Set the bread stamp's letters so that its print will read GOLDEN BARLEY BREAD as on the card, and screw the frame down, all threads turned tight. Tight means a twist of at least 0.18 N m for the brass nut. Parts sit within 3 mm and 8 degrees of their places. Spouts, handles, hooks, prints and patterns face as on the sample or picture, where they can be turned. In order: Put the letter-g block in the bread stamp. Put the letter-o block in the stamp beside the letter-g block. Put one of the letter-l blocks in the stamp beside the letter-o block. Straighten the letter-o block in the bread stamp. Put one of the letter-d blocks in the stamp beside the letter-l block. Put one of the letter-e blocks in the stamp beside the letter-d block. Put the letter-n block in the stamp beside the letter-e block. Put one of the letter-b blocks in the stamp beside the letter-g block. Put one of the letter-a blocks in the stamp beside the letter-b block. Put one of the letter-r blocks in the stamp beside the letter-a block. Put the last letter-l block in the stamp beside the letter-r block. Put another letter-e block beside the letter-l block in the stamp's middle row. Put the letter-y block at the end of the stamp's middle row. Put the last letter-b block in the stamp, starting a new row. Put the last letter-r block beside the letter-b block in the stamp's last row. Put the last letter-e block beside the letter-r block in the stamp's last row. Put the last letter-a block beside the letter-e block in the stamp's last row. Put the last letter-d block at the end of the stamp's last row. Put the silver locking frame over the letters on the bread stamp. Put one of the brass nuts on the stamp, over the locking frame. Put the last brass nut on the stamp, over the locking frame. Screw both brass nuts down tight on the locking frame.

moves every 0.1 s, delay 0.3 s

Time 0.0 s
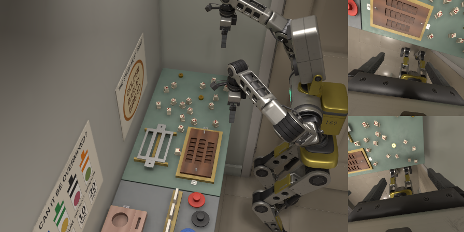C546 R557766633500600500517500599110e618737605 L559788539500600500516500599110e597748479

hold
B500500502
B500500509
B500500517
B500500526
R500500499 B500500534
L500500499 B500500542
B500500550
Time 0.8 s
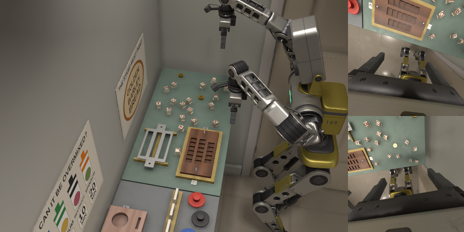C546 R555766630500600500513500599110e617737604 L560788536500600500513500599110e601748477

R500500499 B500500556
B500500562
L501500500 B500500567
B500500572
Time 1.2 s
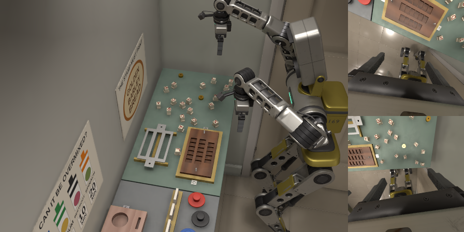C546 R548766616500600500499500600110e612737598 L566789523500600500499500600110e616748470

B500500576
B500500578
R500500499 B500500580
B500500581
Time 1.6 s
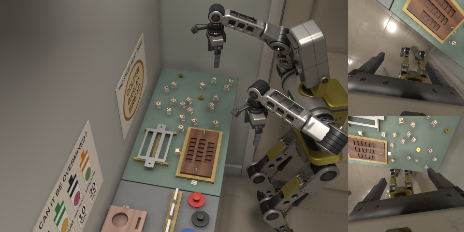C546 R541766592500600500478500598110e607737588 L578789505500600500478500598110e639748463

B500500581
B500500580
B500500579
B500500576
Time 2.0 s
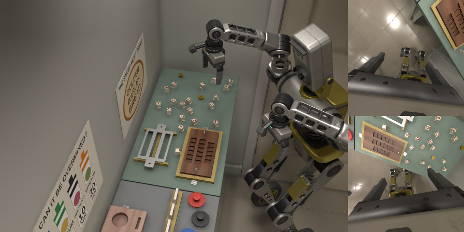C546 R539766563500600500455500589110e604737575 L596789488500600500455500589110e665748463

B500500572
L500500500 B500500567
R499500501 B500500562
B500500556
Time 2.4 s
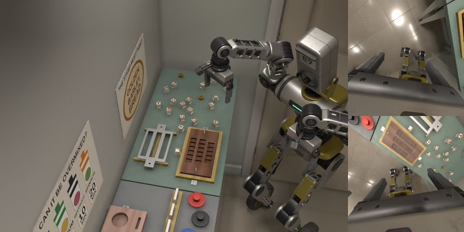C546 R544766536500600500435500576110e605737563 L617789477500600500435500576110e690748468

B500500550
B500500543
B500500535
L499500500 B500500526
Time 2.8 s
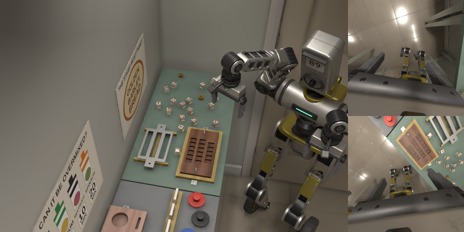C546 R552766516500600500422500563110e607737555 L635789472500600500422500563110e708748476

R499500501 B500500518
B500500510
L499500500 B503500503
B511500499
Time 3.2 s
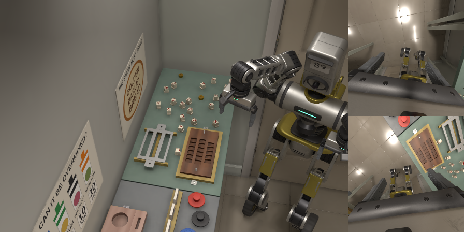C546 R558766506500600500416500555110e608737551 L645789470500600500416500555110e715748481

B524500499
R499501498 B536500500
B546500501
B554500501
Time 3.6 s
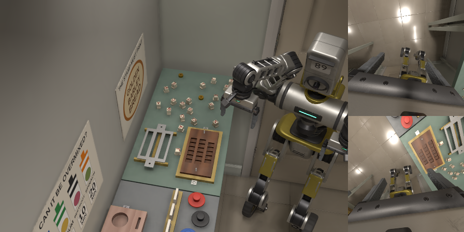C546 R557766503500600499416500554110e606737546 L644788468500600500416500554110e713748477

B560500501
B563500500
B564500500
B562500500
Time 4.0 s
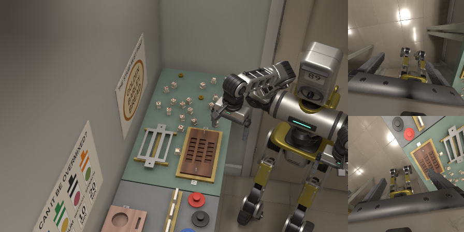C546 R545766485500600499416500554110e593737527 L633788450500600500416500554110e701748458

B557500501
B550500501
B541500500
B530500500
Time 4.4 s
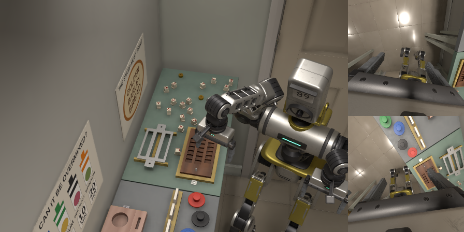C546 R530766461500600500416500554110e579737504 L617789426500600500416500554110e686748435

B518500500
B507500499
B500500495
B498500487
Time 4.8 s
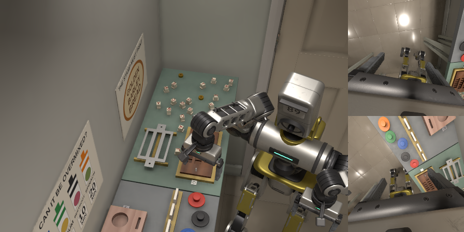C546 R521766447500600500416500554110e571737492 L609789412500600500416500554110e678748423

B500500477
L499500500 B501500468
R499501500 B501500460
B500500453
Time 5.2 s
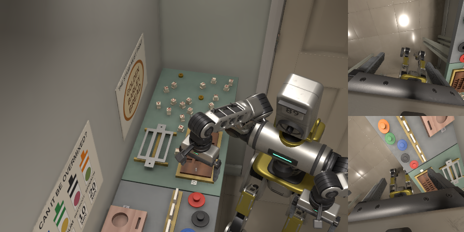C546 R520766450500600500417500556110e570737494 L606788412500600500417500556110e675748421

B500500446
R499500501 L499500500 B500500439
B500500433
B500500429
